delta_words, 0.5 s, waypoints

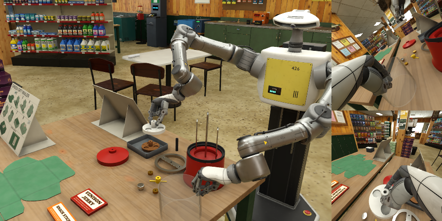R -53 510 1146, -34 85 -41, -77 0 64, 9, tips 16 32 134, 17 67 135, 7 49 68, -11 46 60. L 126 658 849, -34 93 12, 88 36 -31, 0, tips 17 -43 133, 26 -58 135, 7 -56 135, -11 -47 60. Base. Camera 794, 0 37 93, 100 0 0

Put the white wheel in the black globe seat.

R right 106 up 98 near 9 tipaway 1 close 9t501520494i503482494m500500500r500500500 L up 1 tipaway 0t497462479i495522488m498524482r500501500
